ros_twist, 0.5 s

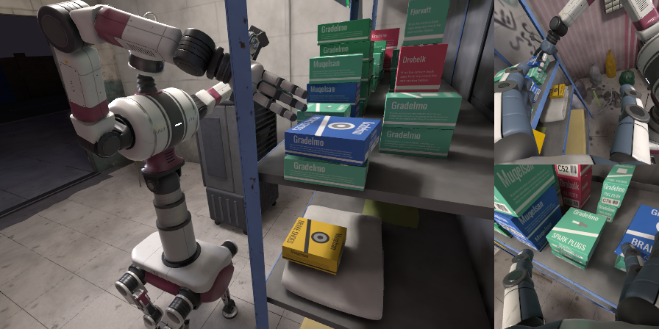R 677 -153 418, 76 43 -49, 50 -87 2, 126, tips 0 -76 145, 23 102 129, 0 74 147, -23 102 129. L 361 184 530, 18 -95 -25, -90 -6 -42, 126, tips 0 76 145, 23 -74 147, 0 -74 147, -23 -74 147. Camera 873 -720 523, -46 80 -39, 88 47 -8

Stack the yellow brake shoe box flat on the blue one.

right_twist: {linear: {x: -0.121, y: 0.036, z: -0.115}, angular: {x: 0.04, y: -0.11, z: -0.43}}
right_gripper: {position: 0.126}
right_thumb: {thumb_x: 0.000, thumb_y: 0.000, thumb_z: 0.000}
right_index: {index_x: 0.000, index_y: 0.000, index_z: 0.000}
right_middle: {middle_x: 0.000, middle_y: 0.000, middle_z: 0.000}
right_ring: {ring_x: 0.000, ring_y: 0.000, ring_z: 0.000}
left_twist: {linear: {x: 0.000, y: 0.000, z: 0.000}, angular: {x: 0.00, y: 0.00, z: 0.00}}
left_gripper: {position: 0.126}
left_thumb: {thumb_x: 0.000, thumb_y: 0.000, thumb_z: 0.000}
left_index: {index_x: 0.000, index_y: 0.000, index_z: 0.000}
left_middle: {middle_x: 0.000, middle_y: 0.000, middle_z: 0.000}
left_ring: {ring_x: 0.000, ring_y: 0.000, ring_z: 0.000}
